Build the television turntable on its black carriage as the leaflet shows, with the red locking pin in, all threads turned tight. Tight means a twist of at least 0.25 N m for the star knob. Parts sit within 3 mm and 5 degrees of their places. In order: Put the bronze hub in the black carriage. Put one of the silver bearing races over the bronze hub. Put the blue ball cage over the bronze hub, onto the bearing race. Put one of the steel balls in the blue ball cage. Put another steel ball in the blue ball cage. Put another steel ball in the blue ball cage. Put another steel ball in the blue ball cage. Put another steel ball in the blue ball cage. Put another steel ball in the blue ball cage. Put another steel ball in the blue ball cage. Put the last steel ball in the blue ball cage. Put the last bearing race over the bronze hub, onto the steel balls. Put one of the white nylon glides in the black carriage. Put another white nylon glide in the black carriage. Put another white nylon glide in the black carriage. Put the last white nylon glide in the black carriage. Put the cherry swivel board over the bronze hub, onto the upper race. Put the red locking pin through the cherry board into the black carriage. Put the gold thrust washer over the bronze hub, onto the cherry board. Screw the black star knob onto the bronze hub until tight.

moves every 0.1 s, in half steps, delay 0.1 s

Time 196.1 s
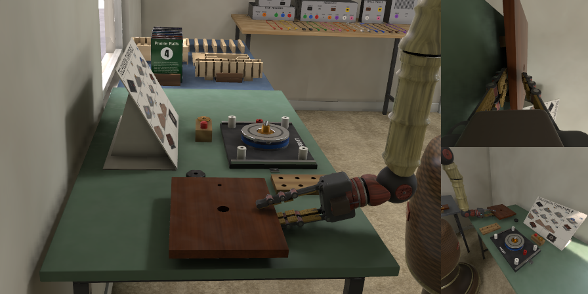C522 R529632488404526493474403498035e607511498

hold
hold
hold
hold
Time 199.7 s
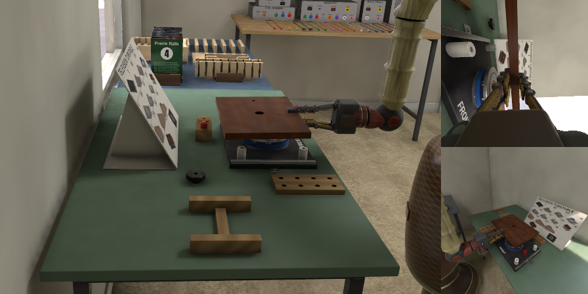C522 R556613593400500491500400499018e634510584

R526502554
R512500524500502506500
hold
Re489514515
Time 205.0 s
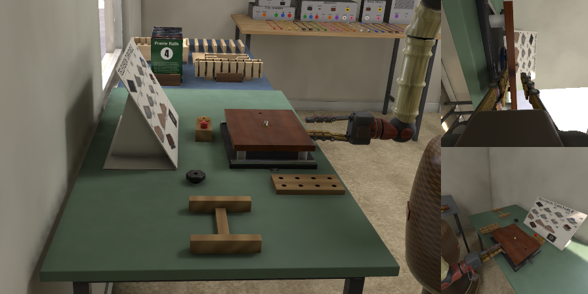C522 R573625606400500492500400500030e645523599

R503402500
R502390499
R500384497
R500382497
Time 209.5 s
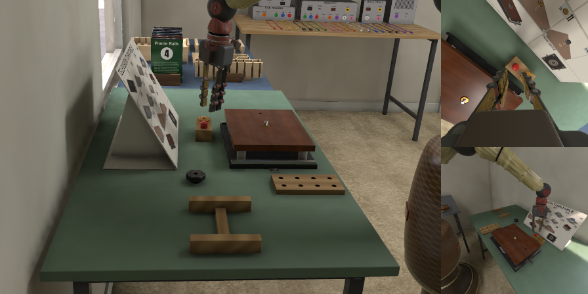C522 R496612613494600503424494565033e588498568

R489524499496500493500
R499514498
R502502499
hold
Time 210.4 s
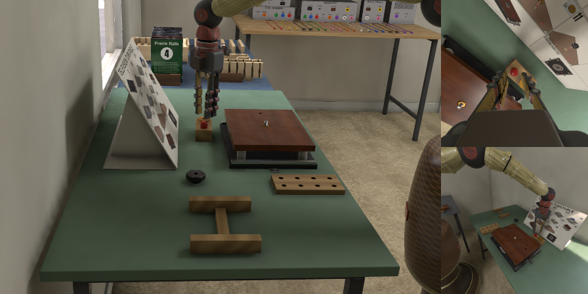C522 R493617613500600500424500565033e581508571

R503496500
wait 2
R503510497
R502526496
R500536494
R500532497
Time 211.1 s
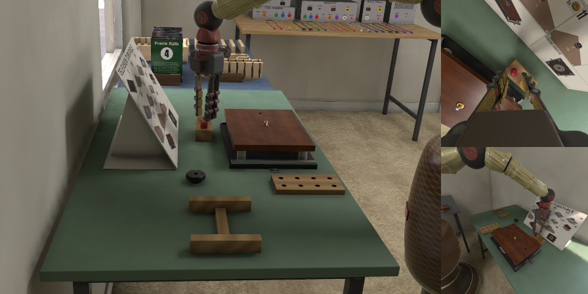C522 R493620613500600500424500565033e581509571

R503524497
R504516499
hold
R502500499
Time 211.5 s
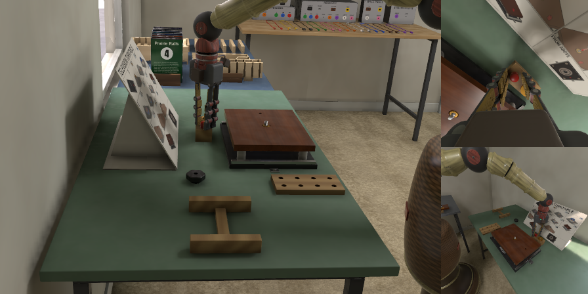C522 R493626613500600500424500565033e579512571

R502496499500500500479
hold
hold
hold
hold
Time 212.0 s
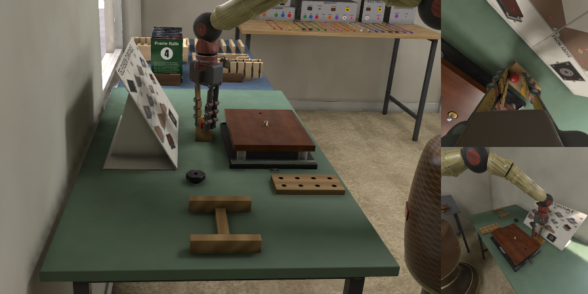C522 R493626613500600500424500565033e579512571

hold
hold
hold
hold
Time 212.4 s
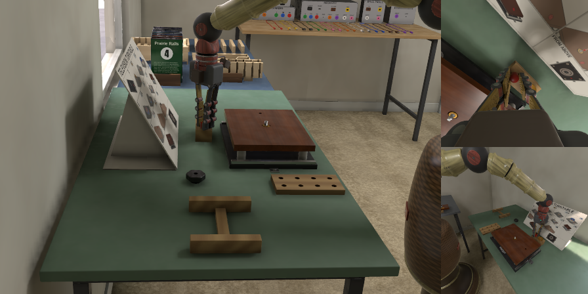C522 R493626613500600500424500565020e579512571

R502496499500500500490
hold
hold
hold
hold
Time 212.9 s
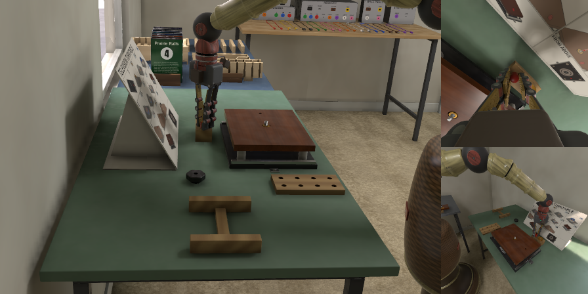C522 R493626613500600500424500565020e579513571

hold
R503474500
R503448500
R502418499
R503406497
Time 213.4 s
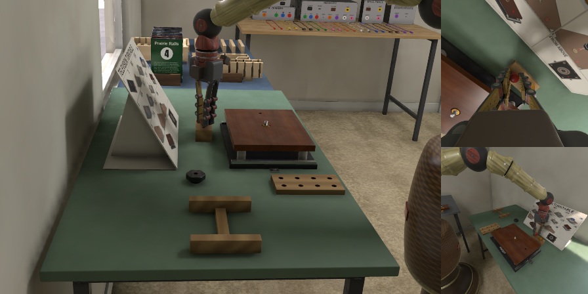C522 R493622613500600500424500565020e580510571

R506414500500502500500
R511438504500506500500
R526470509500514500500
R544488517500522500500
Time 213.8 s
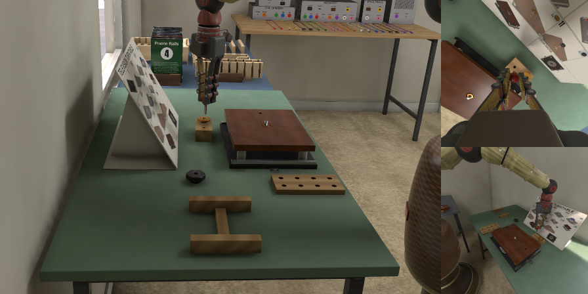C522 R494606613499600500425500567020e584503569

R565498526499530498500
R576498530500534500500
R581498533500536500500
R583500532500536500500
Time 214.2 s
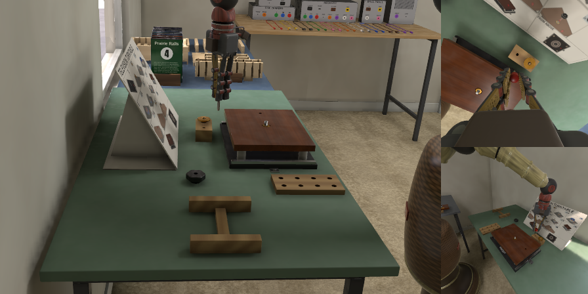C522 R505605618499600500440500580020e591495571

R581500533499536498500
R583502532500536497500
R581502533502536499500
R579502530502534499500
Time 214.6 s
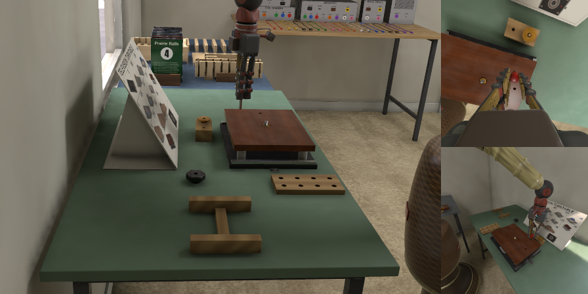C522 R522606625499600500463500593020e601488573

R562502523500526500500
R544502515500518500500
R522500507502510499500
hold
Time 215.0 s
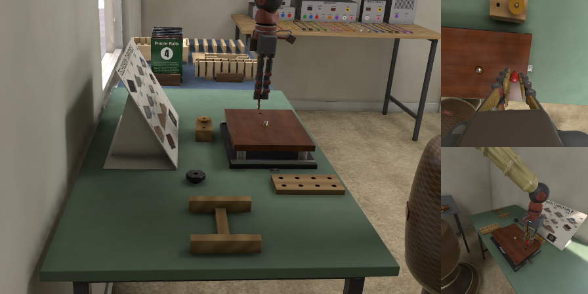C522 R536607630499600500482500598020e608485575

hold
R502496496500500500500
hold
R502504496
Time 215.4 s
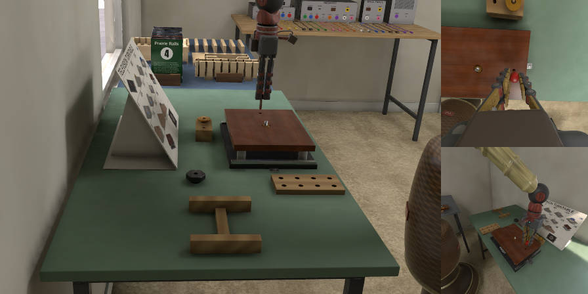C522 R536607631500600501484499599020e608484575

R500512494
R500512494
R502502496
hold
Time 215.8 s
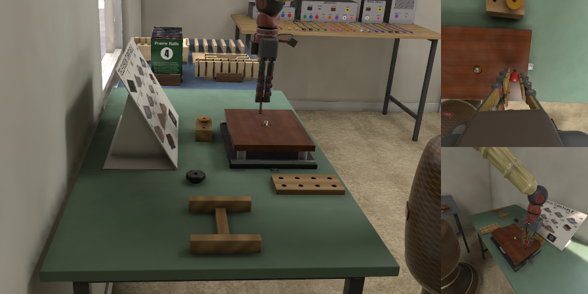C522 R536609630500600501484499599020e607485575

hold
hold
hold
hold
R500496497
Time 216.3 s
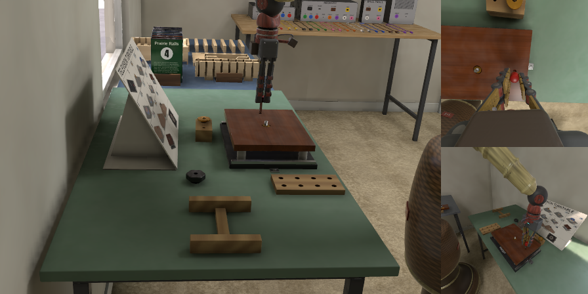C522 R536609630500600501484499599020e607485575

hold
R502496496
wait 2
R502502499
R502510499
R502520499
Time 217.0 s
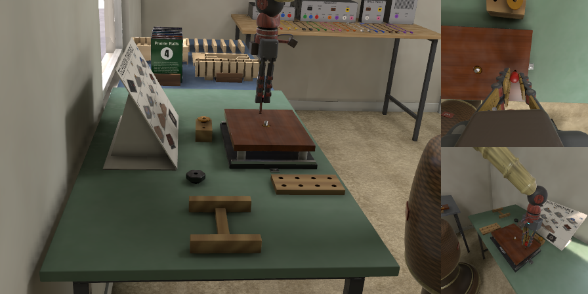C522 R536610630500600501484499599020e607485575

R502526499
R503528497
R503526497
R502520499
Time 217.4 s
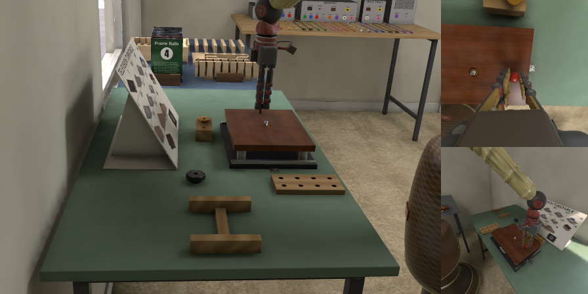C522 R536615630500600500484500599020e606488576

R502514496
R502506496
R502500496
hold
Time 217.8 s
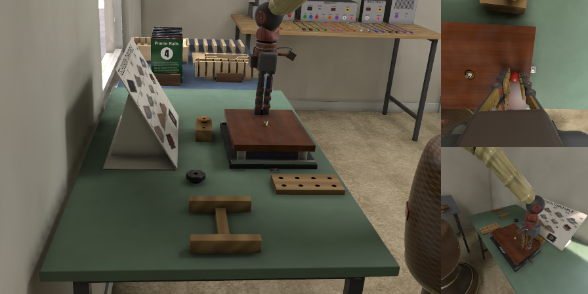C522 R536619630499600501484499599020e605489577

hold
R502498496500500500510
hold
hold
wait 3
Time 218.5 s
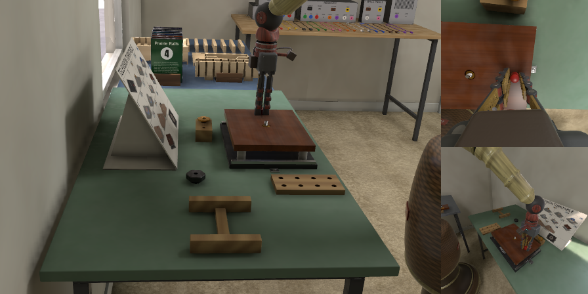C522 R536619630500600501484499599025e605489577

hold
hold
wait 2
R497478497
R489462496500502500521
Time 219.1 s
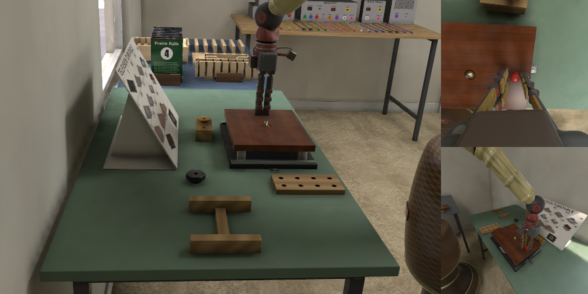C522 R536619630500600501484499599029e604489577

R472460495500512500500
R457478493500522500500
R436494490500530500500
R421502489498536501500
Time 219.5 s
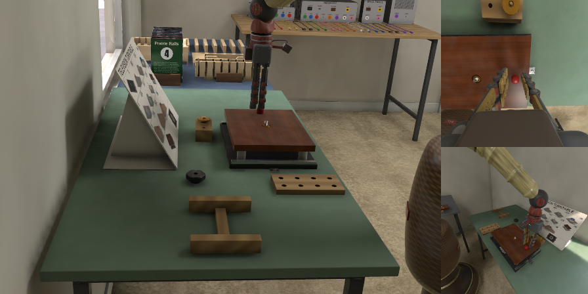C522 R531613629500600501492499600035e603489576

R414502487498538501500
R414502487500540500500
R414500487500538500500
R416502485500538503500
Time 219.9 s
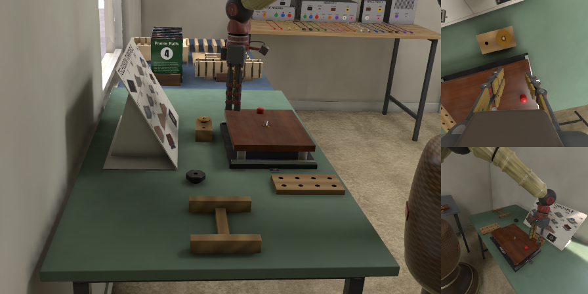C522 R513614628501600500519500598051e592499576

R420502487500536503500
R430504489500532503500
R454512492501522502500
R478518496501512502500
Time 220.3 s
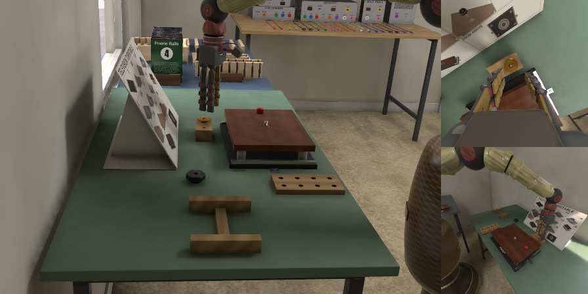C522 R496616625500600500544500590051e582511577

R493512498
hold
R503496497
hold
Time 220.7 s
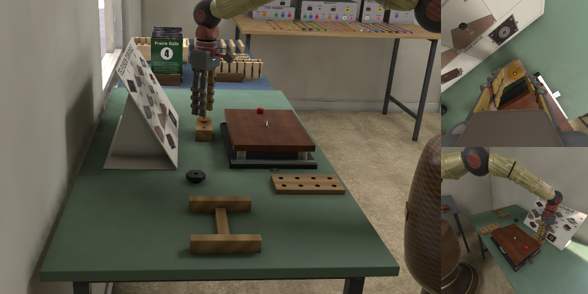C522 R493619625500600500548500587051e580515577

hold
hold
R500514500
R498528501
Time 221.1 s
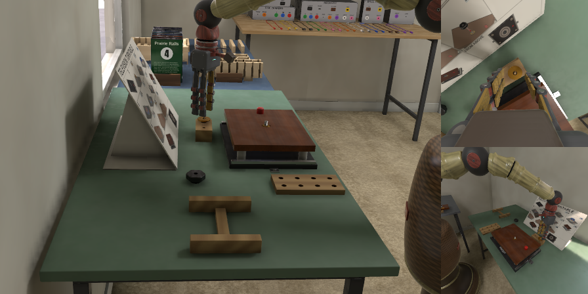C522 R492619625500600500548500588051e580515577

R501532502
R501520502
R503508497
R503500497
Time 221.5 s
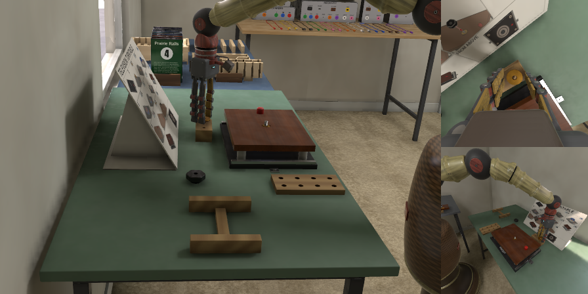C522 R492625626500600500548500588051e579518577

hold
R502498499500500500479
hold
R503496497
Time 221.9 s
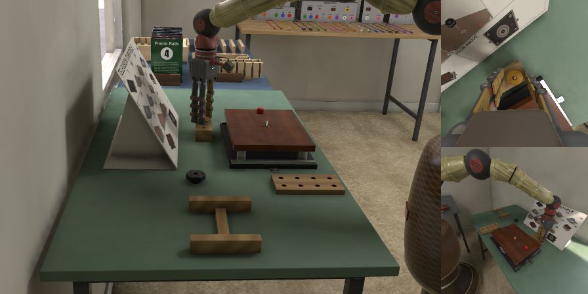C522 R492625625500600500548500588051e579518578

hold
hold
hold
hold
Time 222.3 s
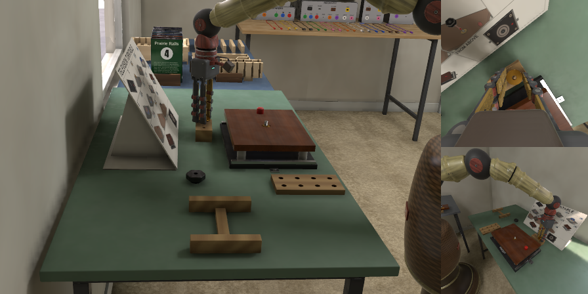C522 R492625625500600500548500588038e579518577

hold
hold
hold
R502474499
R506452498
